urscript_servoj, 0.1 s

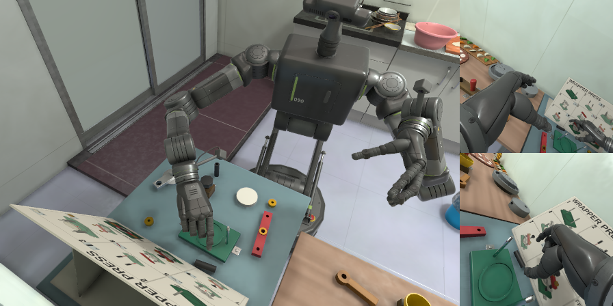R joints 74 39 -50 81 75 -49 -14, 688 -168 883, 32 21 -92, 69 62 38, 46, tips 15 5 125, 15 89 126, 6 44 74, -10 40 66, -21 39 59. L joints 63 35 -16 131 37 -89 102, 534 158 1095, 55 -73 -40, -82 -57 -9, 96, tips 15 12 123, 21 -106 124, 4 -106 125, -13 -107 122, -28 -104 102. Torso joints 177. Camera 998 -26 1515, -68 -20 -71, -34 94 6
servoj([1.2877, 0.6802, -0.8760, 1.4083, 1.3007, -0.8519, -0.2445]) # right
rq_move(132) # right
set_thumb([0.015, 0.005, 0.125]) # right
set_index([0.015, 0.089, 0.126]) # right
set_middle([0.006, 0.044, 0.074]) # right
set_ring([-0.010, 0.040, 0.066]) # right
set_little([-0.021, 0.039, 0.059]) # right
servoj([1.0931, 0.6160, -0.2797, 2.2934, 0.6378, -1.5613, 1.7737]) # left
rq_move(0) # left
set_thumb([0.015, 0.012, 0.123]) # left
set_index([0.021, -0.106, 0.124]) # left
set_middle([0.004, -0.106, 0.125]) # left
set_ring([-0.013, -0.107, 0.122]) # left
set_little([-0.028, -0.104, 0.102]) # left
set_torso([0.177])

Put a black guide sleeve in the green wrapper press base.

servoj([1.3231, 0.6320, -0.8886, 1.3062, 1.4175, -0.9171, -0.5251]) # right
